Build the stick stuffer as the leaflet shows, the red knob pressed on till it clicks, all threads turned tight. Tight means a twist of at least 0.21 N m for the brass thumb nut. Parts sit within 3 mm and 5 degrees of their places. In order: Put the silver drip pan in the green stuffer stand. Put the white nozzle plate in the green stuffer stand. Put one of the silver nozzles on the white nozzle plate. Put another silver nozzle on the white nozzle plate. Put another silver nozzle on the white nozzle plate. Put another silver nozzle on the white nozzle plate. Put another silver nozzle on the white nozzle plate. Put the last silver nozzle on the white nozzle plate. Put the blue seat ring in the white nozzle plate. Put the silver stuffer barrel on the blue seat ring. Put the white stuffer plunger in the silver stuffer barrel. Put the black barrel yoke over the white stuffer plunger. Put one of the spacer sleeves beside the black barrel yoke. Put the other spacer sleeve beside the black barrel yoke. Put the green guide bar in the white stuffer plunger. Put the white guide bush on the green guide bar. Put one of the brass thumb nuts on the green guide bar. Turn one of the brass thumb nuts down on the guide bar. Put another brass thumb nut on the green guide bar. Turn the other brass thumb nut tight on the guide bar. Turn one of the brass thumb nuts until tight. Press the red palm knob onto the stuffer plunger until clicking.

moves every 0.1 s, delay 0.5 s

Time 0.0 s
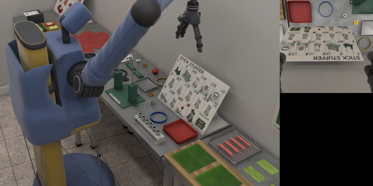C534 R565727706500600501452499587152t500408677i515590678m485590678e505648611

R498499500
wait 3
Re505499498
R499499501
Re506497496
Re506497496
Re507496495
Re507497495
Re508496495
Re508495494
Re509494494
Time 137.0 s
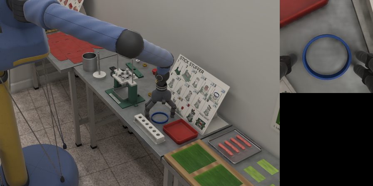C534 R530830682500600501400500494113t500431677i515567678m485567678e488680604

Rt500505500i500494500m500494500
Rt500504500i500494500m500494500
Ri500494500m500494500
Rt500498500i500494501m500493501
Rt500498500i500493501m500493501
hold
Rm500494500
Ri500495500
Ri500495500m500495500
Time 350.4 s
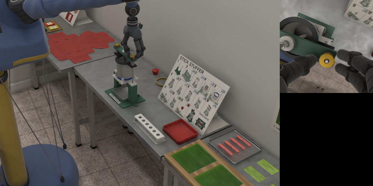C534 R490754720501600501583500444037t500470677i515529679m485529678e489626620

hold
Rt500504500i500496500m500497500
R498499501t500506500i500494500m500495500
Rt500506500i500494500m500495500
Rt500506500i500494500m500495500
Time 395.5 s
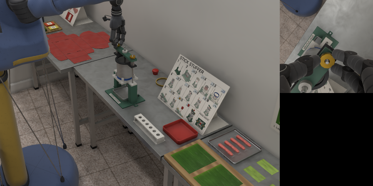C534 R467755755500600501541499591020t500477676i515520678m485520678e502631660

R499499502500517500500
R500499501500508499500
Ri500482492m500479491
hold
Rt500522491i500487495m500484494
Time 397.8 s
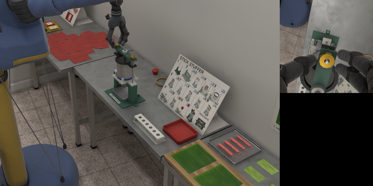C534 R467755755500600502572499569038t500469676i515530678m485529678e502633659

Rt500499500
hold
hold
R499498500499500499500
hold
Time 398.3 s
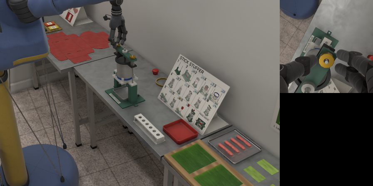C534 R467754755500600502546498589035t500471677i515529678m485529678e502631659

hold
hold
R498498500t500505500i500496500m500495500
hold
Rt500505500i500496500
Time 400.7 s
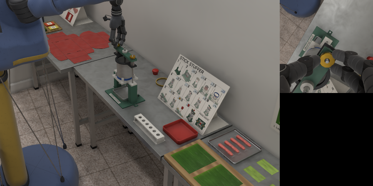C534 R467754755500600501550499587019t500477676i515520677m485518677e502631660

hold
hold
Rt500514495i500491497m500490496
Rt500499500i500499500m500499500
Rt500499500i500501500m500501500
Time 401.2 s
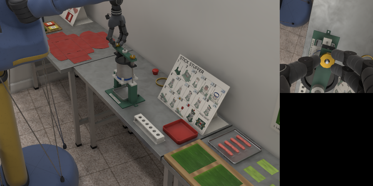C534 R467754755500600501572500570018t500477676i515518677m485519677e502632660

Rt500498500i500503500m500502500
Rt500498500i500504500m500504500
Rt500495500i500507500m500508500
Rt500494500i500508500
Ri500506500m500505500
Rt500499500m500503500
R498499501
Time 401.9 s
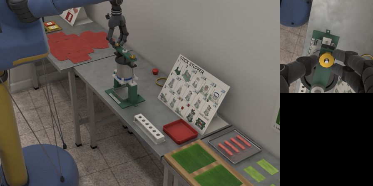C534 R467754755500600501572499569025t500474676i515522678m485521678e502631660

hold
hold
R498498501500492500500
R498497501500483500500t500503500i500498500m500498500
R498498501500476500500t500499500i500501500m500501500
R499500500500473500500t500505499i500497499m500496499e499499497
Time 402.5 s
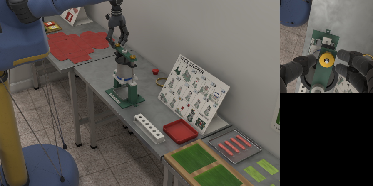C534 R467754755500600501572499569038t500469676i515530678m485529678e502631660

R499500500500482500500t500499500i500500501m500500501
R499499500i500500501
Rt500498501m500502501
hold
hold
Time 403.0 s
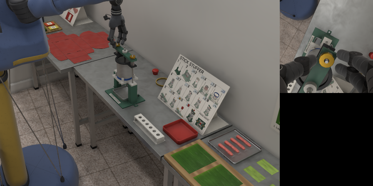C534 R467754755500600501551499586037t500470676i515529678m485529678e502631660

Rt500505500i500494500m500494500
hold
Rt500505500i500494500m500494500
Rt500505500i500494500m500494500
Rt500502500i500494500m500494500
Rt500499500i500494500m500494500
Rt500502499i500498499m500498499
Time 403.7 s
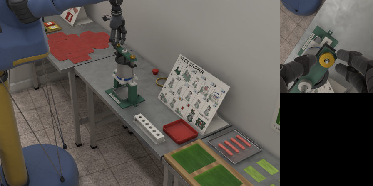C534 R467754755500600501542499591035t500470677i515528678m485528678e502631660

Rt500513495i500491496m500492496
Rt500524490i500484493m500484493
Rt500530487i500477491m500479491
Ri500477490
hold
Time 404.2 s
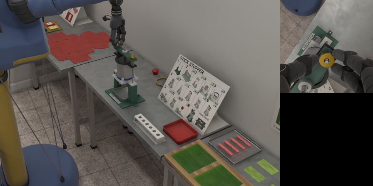C534 R467754755500600501542499591023t500474677i515521679m485519679e502631660

R499498501500505500500t500525489i500479492m500480492
R499499501500514500500t500521492i500483494m500484494
R499499501500522500500
R498499501500526500500t500524490i500481493m500482493
R498499501500522500500t500527488i500479491m500481492e500502498
R499499501t500528487i500478491m500480491
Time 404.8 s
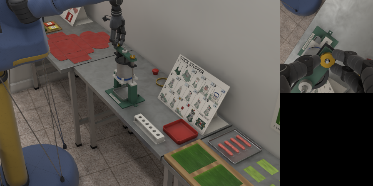C534 R467755755500600501543499590019t500478676i515520678m485519678e502631660

Ri500480491m500479491
R500499500500501500500i500481492m500478491
hold
Rt500515494i500490496m500489496
Rt500501500i500499500m500499500
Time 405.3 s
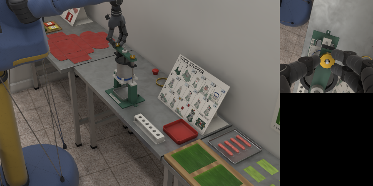C534 R467755755500600502572499570019t500477676i515518677m485519678e502632660

Rt500499500i500501500m500501500
Rt500498500i500503500m500503500
Rt500497500i500504500m500504500
R499499500t500494500i500509500m500509500
Rt500493500i500510500
Rt500497500i500510500
Ri500504500
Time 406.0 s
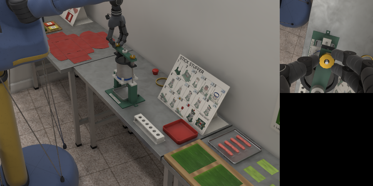C534 R467755755500600502572499569022t500475677i515519678m485520678e502632660

Ri500500501
Rt500501500i500498500
hold
hold
R498497501500489500500t500501500i500499500
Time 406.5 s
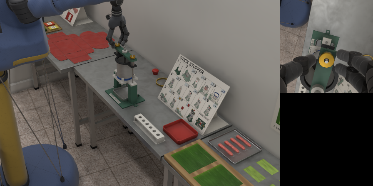C534 R467755755500600502572499569039t500468677i515530678m485529678e502632659

R498496501500477500500
R498497501500467500500
R499499501500460500500e499496498
R499500500500457500500
R500500500500460500500
R499500500500475500500
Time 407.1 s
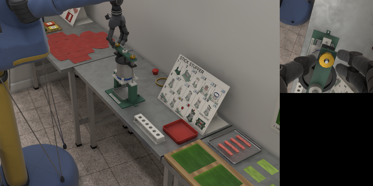C534 R467754755500600502564499577037t500469677i515529678m485529678e502632659

R499499501
R499499501500499499500
hold
hold
Rt500504500i500496500m500496500
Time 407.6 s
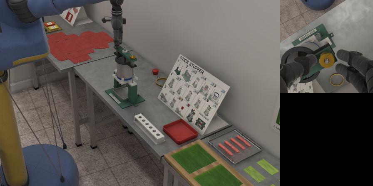C534 R467754755499600502499498600037t500470677i515529678m485529678e502630660

Rt500505500i500495500m500495500
Rt500505500i500495500m500495500
Rt500505500i500495500m500495500
Rt500501500i500495500m500495500
Ri500495500m500495500
R498499501i500499500m500495500
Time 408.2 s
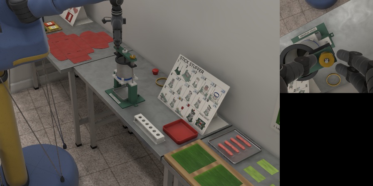C534 R467754755500600502496498600035t500470677i515528678m485529678e502630660

Ri500501500m500495500
Rm500499500
Rt500512496i500491497m500493497
Rt500520492i500484494m500487494
Rt500518493i500486495m500487495
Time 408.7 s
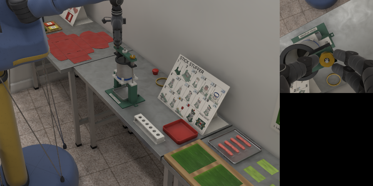C534 R467754755500600502496498600024t500474677i515521678m485520678e502630660

Rt500520492i500485494m500486494
Ri500485495m500486495
R498498501499501500500
R497498501499507500500
R497498501500515500500t500521491i500484494m500485494e499500499
R497498500500519500500t500523490i500482493m500483493
R497498501500521500500t500526488i500480492m500481492
R497498501500521500500t500527488i500479492m500480492
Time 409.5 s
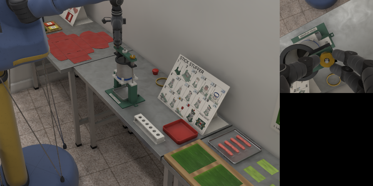C534 R467755755500600501496499600019t500477676i515520677m485518677e502630660

R498498501500522500500i500481492m500479491
R499499501500522500500m500477490e500502497
R500499500500522499500
R500499500500522499500i500485493m500475489
R501499499500521500500
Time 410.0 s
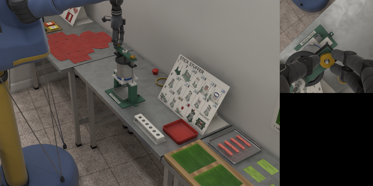C534 R467755755500600501525499597019t500477676i515518677m485519678e502630660

R502499499500514500500
Ri500488495m500472488
hold
hold
Rt500513495i500494498m500485495
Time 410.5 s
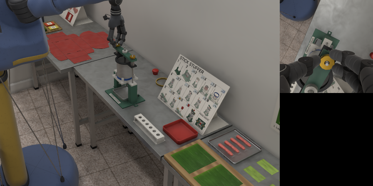C534 R466754756500600501560499580018t500478676i515514676m485522678e502631661

Rt500499500i500500499m500499500
Rt500499500i500501500m500501500
Rt500498500i500502500m500503500
Rt500498500i500503500m500504500
Rt500494500i500510500m500506500
Rt500493500i500512500
Ri500512501
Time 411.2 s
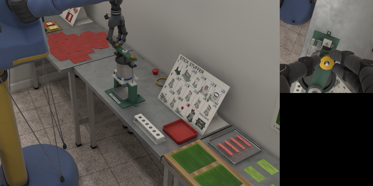C534 R466754756499600501566500575019t500477676i515514676m485523678e502632660

Rt500499500i500506501
Ri500501501
hold
hold
hold
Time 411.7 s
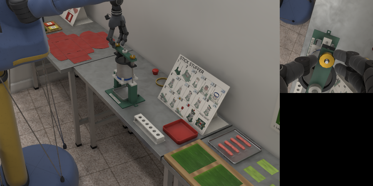C534 R467755755500600501567500575034t500470676i515525677m485528679e502632660

R498498500500493500500i500499500m500498499
R498497501500485500500t500504499i500496499m500495498
R498498501500478500500t500501500i500499500m500498499e499497498
R499500500500475500500t500504499i500496499m500497499
R499500500500483500500t500499501i500501501m500503501
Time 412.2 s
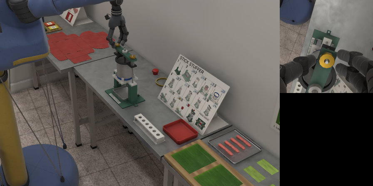C534 R467754755500600501567500575038t500469676i515530678m485530679e502632660

hold
hold
R500499501i500501500
R500500501500500499500
hold
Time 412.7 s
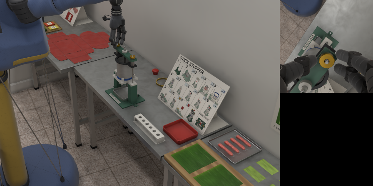C534 R467754755500600501539499592032t500471675i515527677m485526677e502631660

hold
hold
Rt500505500i500495500m500495500
hold
Rt500505500i500495500m500495500
